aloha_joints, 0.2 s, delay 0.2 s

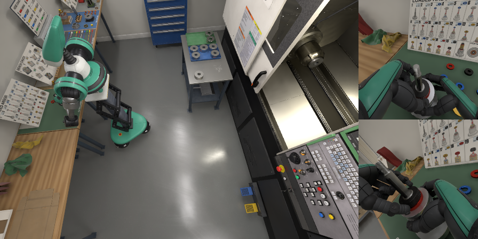R joints 18 36 -51 82 129 -34 -25, 396 -12 76, -31 88 -37, 94 33 0, 70, tips 15 6 124, 21 90 125, 4 91 125, -12 91 121, -27 88 110. L joints 29 25 -72 115 -11 -90 122, 397 -16 128, 32 -39 -86, -78 -63 -1, 37, tips 15 -11 125, 15 -83 125, 7 -43 74, -10 -40 66, -21 -39 59. Torso joints 429. Base. Camera -684 943 1361, -4 -43 -90, -99 13 -2
[0.500, 0.437, -1.263, 2.004, -0.192, -1.568, 2.133, 0.39, 0.015, -0.011, 0.125, 0.015, -0.083, 0.125, 0.007, -0.043, 0.074, -0.010, -0.040, 0.066, -0.021, -0.039, 0.059, 0.306, 0.634, -0.882, 1.428, 2.250, -0.591, -0.440, 0.73, 0.015, 0.006, 0.124, 0.021, 0.090, 0.125, 0.004, 0.091, 0.125, -0.012, 0.091, 0.121, -0.027, 0.088, 0.110, 0.429, 0.000, 0.000, 0.000]

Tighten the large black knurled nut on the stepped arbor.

[0.492, 0.404, -1.265, 1.983, -0.220, -1.619, 2.158, 0.39, 0.015, -0.011, 0.125, 0.015, -0.083, 0.125, 0.007, -0.043, 0.073, -0.010, -0.040, 0.066, -0.022, -0.039, 0.059, 0.311, 0.637, -0.887, 1.428, 2.249, -0.592, -0.430, 0.57, 0.019, 0.024, 0.123, 0.021, 0.083, 0.126, 0.004, 0.088, 0.125, -0.012, 0.087, 0.122, -0.027, 0.090, 0.109, 0.429, 0.000, 0.000, 0.000]
